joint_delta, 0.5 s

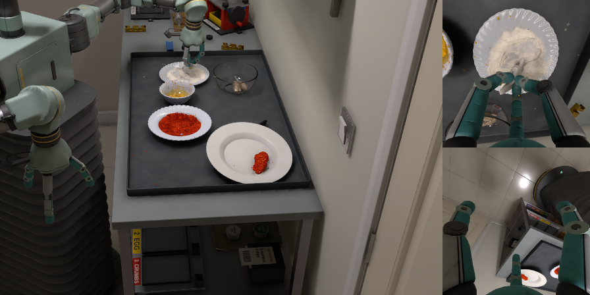R joints 114 61 -93 113 -117 127 68, 416 -320 230, 0 0 -100, -50 86 0, 142, tips 0 -82 147, 71 41 147, -71 41 147. L joints 96 106 -96 100 -135 118 109, 217 650 77, -11 5 -99, -90 41 12, 4, tips 0 5 146, 12 -6 146, -10 -5 146. Torso joints 378. Base. Camera 1189 -1067 1108, -35 73 -59, 89 45 3

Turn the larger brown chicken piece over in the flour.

R498498499497499499499500t500499500 L817721376429822261343496t500498499i494502498m505502498 B500500500
